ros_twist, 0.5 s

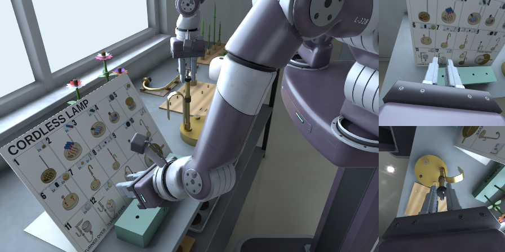R 424 -180 1031, 0 0 -100, 98 21 0, 22. L 541 246 983, 68 -48 -55, -57 -82 1, 20. Base. Camera 418 695 1421, 0 -84 -55, -100 0 0

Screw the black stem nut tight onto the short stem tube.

right_twist: {linear: {x: 0.001, y: 0.000, z: 0.000}, angular: {x: 0.00, y: 0.00, z: -0.27}}
right_gripper: {position: 0.017}
left_twist: {linear: {x: 0.000, y: 0.000, z: 0.000}, angular: {x: 0.00, y: 0.00, z: 0.00}}
left_gripper: {position: 0.020}
cmd_vel: {linear: {x: 0.000, y: 0.000}, angular: {z: 0.000}}
